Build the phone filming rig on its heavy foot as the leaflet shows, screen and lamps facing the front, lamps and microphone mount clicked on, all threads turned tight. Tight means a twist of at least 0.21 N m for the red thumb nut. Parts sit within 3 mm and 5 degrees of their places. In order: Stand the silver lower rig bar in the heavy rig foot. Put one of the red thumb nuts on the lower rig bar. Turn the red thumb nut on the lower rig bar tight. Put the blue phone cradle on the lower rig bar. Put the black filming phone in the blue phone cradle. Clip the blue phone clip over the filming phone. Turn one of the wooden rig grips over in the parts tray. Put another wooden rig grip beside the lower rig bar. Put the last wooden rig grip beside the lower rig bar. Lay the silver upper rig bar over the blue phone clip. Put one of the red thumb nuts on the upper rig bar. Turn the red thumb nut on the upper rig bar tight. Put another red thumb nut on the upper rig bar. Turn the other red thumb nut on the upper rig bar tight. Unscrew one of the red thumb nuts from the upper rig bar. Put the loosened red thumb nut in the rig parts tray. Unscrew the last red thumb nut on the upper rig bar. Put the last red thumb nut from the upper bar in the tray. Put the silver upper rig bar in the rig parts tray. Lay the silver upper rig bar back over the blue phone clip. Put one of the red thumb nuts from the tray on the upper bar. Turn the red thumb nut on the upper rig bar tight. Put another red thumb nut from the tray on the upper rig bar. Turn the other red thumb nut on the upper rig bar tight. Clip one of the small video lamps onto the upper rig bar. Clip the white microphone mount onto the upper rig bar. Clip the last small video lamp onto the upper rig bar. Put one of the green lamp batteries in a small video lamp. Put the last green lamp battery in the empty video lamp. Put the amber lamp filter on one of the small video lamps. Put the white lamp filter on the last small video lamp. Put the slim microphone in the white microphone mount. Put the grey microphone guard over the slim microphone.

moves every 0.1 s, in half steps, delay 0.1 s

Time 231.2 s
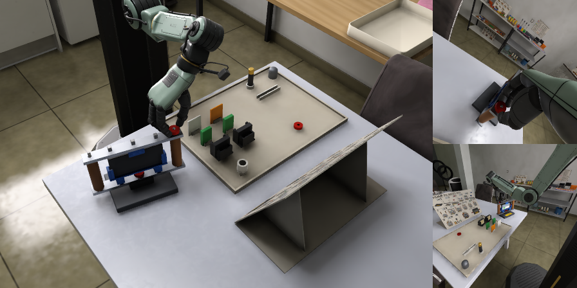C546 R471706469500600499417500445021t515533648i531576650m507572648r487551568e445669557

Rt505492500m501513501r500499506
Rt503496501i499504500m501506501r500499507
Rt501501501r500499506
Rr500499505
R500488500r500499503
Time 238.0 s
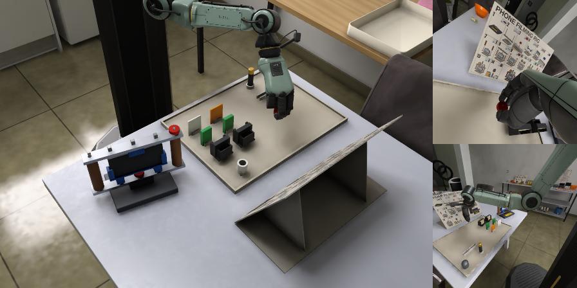C546 R546722507501600500524500403021t520536648i530575650m508576649r487552567e456670573

R410460453500492502500
R408462453500492502500
R408464455500490502500
R408468455500490502500
R406470454500492500500
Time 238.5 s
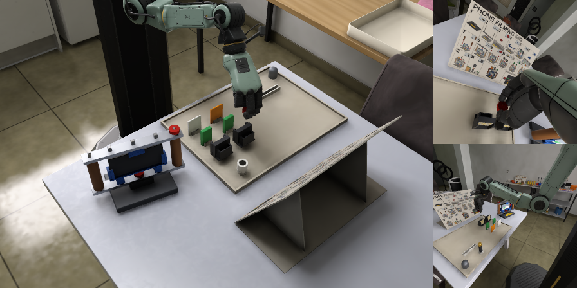C546 R520711494500600500532500405021t520536648i530575650m508576649r487552567e441674574

R406470454500492500500
R408472453500492502500
R406474454500492502500
R406474454500492502500
R406476454500492502500
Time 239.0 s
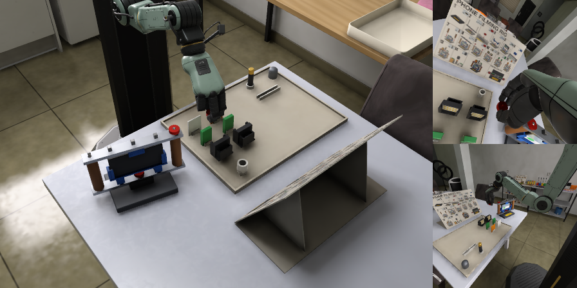C546 R494703482501600501540500408021t520536648i530575650m508576649r487552567e432676574

R406478454500490500500
R404480454500490500500
R404480452498492502500
R406482452500492502500
R406486452500492502500
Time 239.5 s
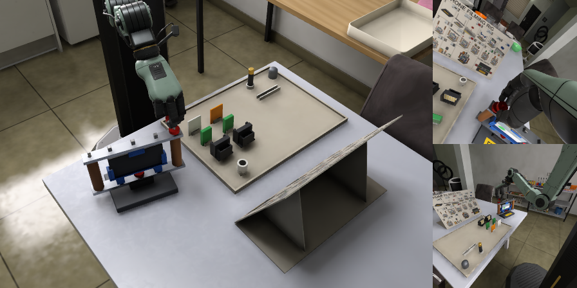C546 R468697469501600500548500412021t520536648i530575650m508576649r487552567e427675568

R404488454500492502500
R404488454500490500500
R404492452500490500500
R404498452500492502500
R404502454500492502500
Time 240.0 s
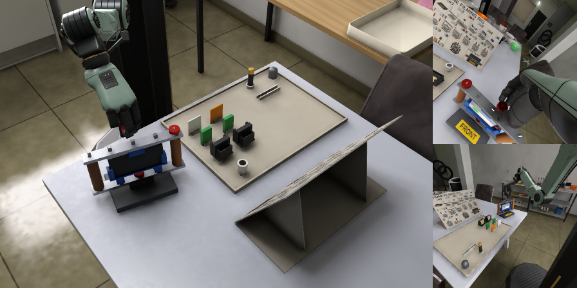C546 R441694456501600501556500417021t520536648i530575650m508576649r487552567e420672556

R415510458498492502500
R430520466498494500500
R456526478500496500500
R480526491
R495516497
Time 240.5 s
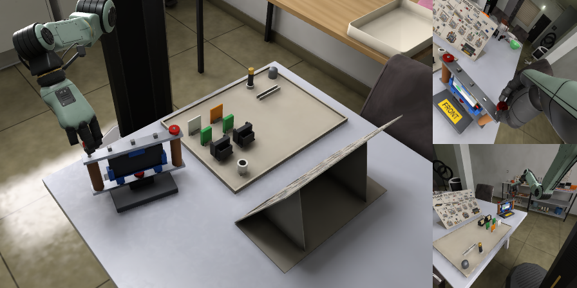C546 R420698446501600501562500421021t520536648i530575650m508576649r487552567e412667546

R500506500
hold
hold
R500506500
R500512502500500498500
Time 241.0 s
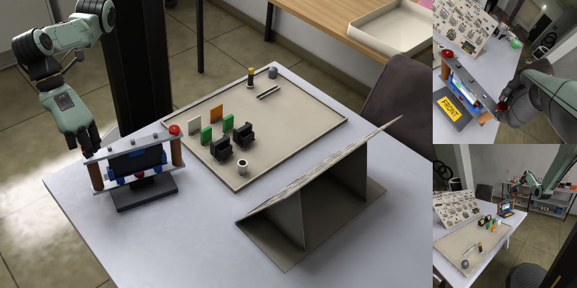C546 R419700445500600501562501421021t520536648i530575650m508576649r487552567e412667546

R500514502
R500514500t500509498
R500514500
R500514500
hold
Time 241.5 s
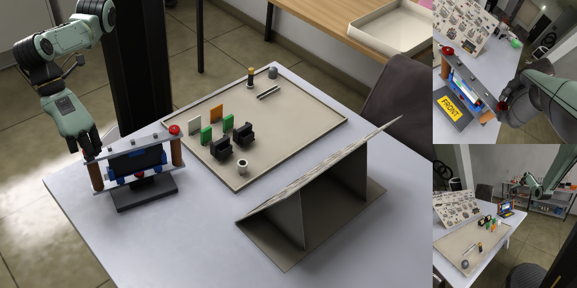C546 R419704445501600501562500421021t519536648i530575650m508576650r487552567e412668547

R500502500
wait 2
Rt500505499i500497499m500498499
Rt500499500i500499500m500499500
Ri500501500m500501500
hold
Rt500499500i500501500m500501500
Ri500502500m500502500
Rt500495500i500506500m500506500r500500501
Rt500492500i500510500m500509500r500498505
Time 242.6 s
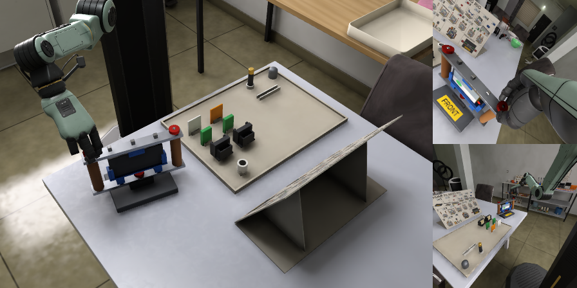C546 R419705445501600501562500421025t519533649i531577650m508578650r487552567e412668548

Rt501490500i500511500m500510500r500499506
Rt501492500i500508500m500508500r500499506
Rr500499506
Rt500498500r500498505
Rr500498504
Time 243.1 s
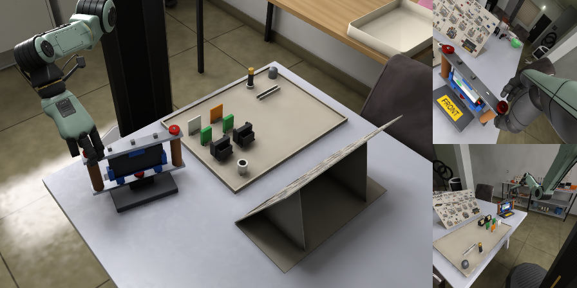C546 R419705445501600501562500421049t520522649i531590650m508590650r487550575e412668548

Rr500499502
R507502493
R515504481498500500500
R523504480
R527502494
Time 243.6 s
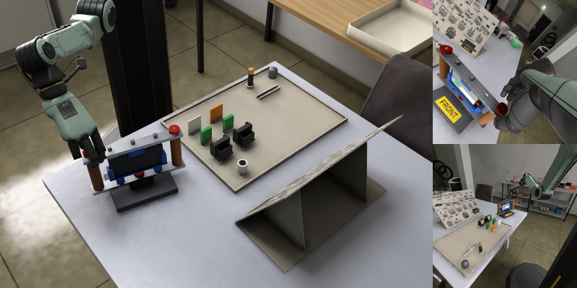C546 R421705443501600500562500421050t520521649i531590650m508591650r487548579e412667546

R528498500
R529500494t502506500
R526500482t502508500
R518500473t500510499
R505500469t498511499
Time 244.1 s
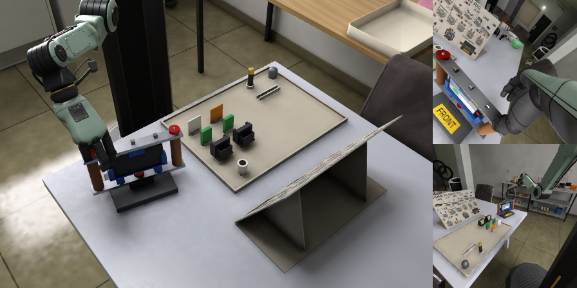C546 R428705441501600500562500421057t522515649i531590650m508591650r487548579e415667545

R491498469t496508499
R480498473t492507499
R471500482t490502499
R467500495t492497500
R467502509t494493501
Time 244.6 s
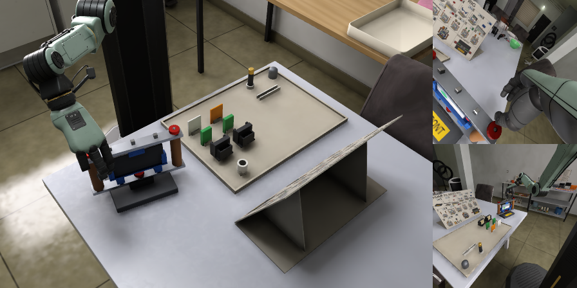C546 R426705434501600500562499421040t521531647i531590650m508591650r487548579e414664539

R475502520t496490501
R484504529t499489501
R495502531t502489501
R505502532t505491501
R516502526t507494501
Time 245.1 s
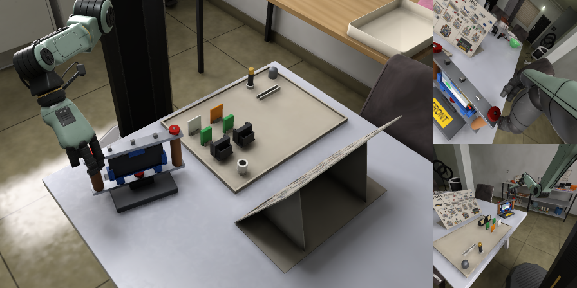C546 R421705439501600499562499421049t512523648i531590650m508591650r487548579e412666543

R527500516t507498501
R529500506t505501501
R527500494t504504500
R522500483t502505500
R514500476t500507500
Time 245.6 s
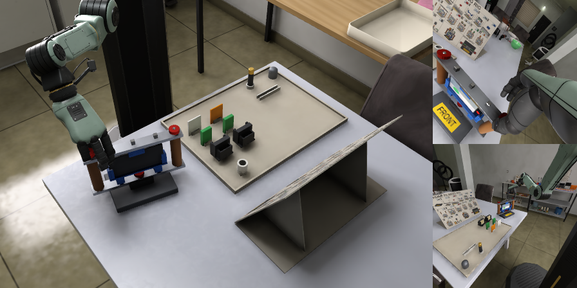C546 R427705442501600500562499421057t521515649i531590650m508591650r487548579e414667546

R506500471t498509500
R493500469t496510499
R480498473t493509499
R469500482t490504499
R465502493t489498500
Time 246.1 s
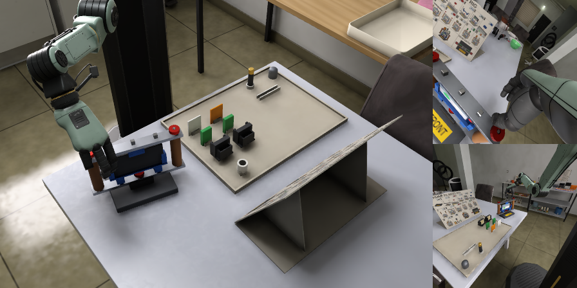C546 R428705436501600500561500421045t527527648i531590650m508591650r487548579e414664540

R463502508t491494500
R473502520t494491500
R484504529t498489501
R495504531t501490501
R505502532t504491501
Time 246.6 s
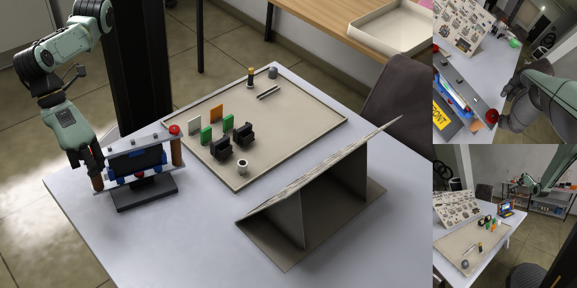C546 R421705437501600499562499421045t513526647i531590650m508591650r487548579e412665541

R516502526t506494501
R525500516t508497501
R529500506t506501501
R529500494t505504500
R522500483t502506500
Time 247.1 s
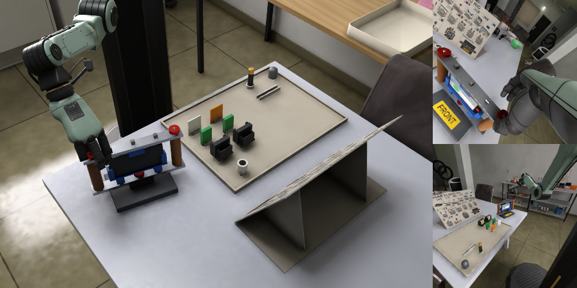C546 R425705443501600500562499421057t519515649i531590650m508591650r487548579e414667546

R513500476t500507500
R504500471t498509499
R493500469t496509499
R480500473t493508499
R469500480t490505499
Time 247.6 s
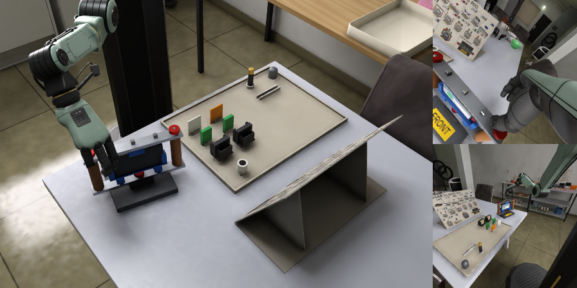C546 R429705437501600500562500421051t529520649i531590650m508591650r487548579e415665541

R465500493t489499500
R463502508t490494500
R471504521t493491501
R484502529t497489501
R497502531t500490502
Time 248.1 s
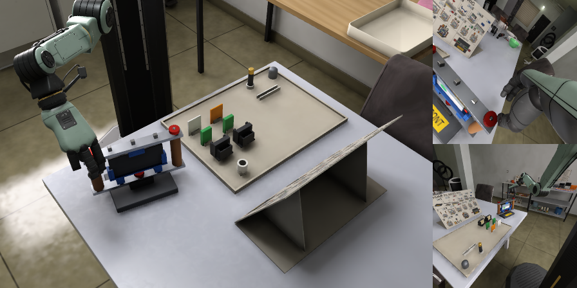C546 R421705436501600500562499421043t514529647i531590650m508591650r487548579e412664540

R505502530t503491501
R516504526t506494501
R525502518t508498501
R527500506t507501501
R529500494t506504500
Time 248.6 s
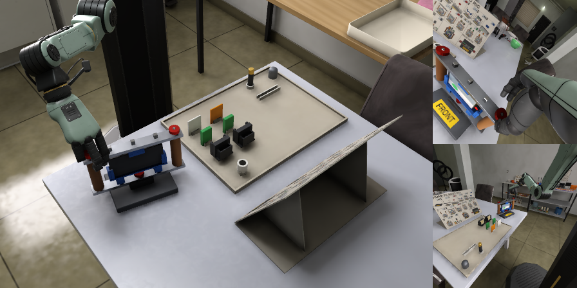C546 R424705442501600500562499421057t516515649i531590650m508591650r487548579e413667546

R522500483t503506500
R514500474t501508499
R504500471t499509499
R492498471t496509499
R480498473t492507499
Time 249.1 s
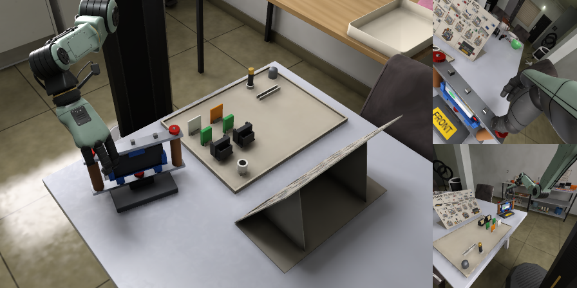C546 R429706438501600500562500421053t527518649i531590650m508591650r487548579e415666543

R469498480
R465498493t488499500
R463502508t490495501
R470504519t493491501
R484502529t497489501
